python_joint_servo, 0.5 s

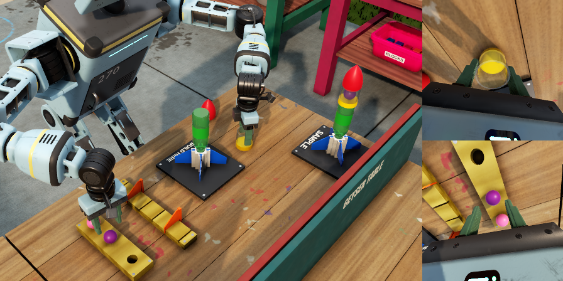R joints 134 68 -113 96 -85 82 40, 498 -440 95, 0 0 -100, -23 -97 0, 49. L joints 117 27 -98 88 89 -81 110, 551 127 45, 1 0 -100, 75 -66 1, 57. Torso joints 392. Base. Camera 1185 -928 1105, -44 60 -66, 80 61 2
right.servo_j([2.345, 1.191, -1.966, 1.684, -1.477, 1.433, 0.698])
right.gripper.move(0.049)
left.servo_j([2.038, 0.477, -1.717, 1.536, 1.554, -1.408, 1.916])
left.gripper.move(0.057)
torso.move(0.392)
base.move(0.000, 0.000, 0.000)

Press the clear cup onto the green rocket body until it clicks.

right.servo_j([2.381, 1.186, -2.008, 1.684, -1.465, 1.421, 0.696])
left.servo_j([2.148, 0.484, -1.678, 1.554, 1.646, -1.500, 1.917])
left.gripper.move(0.054)
torso.move(0.391)
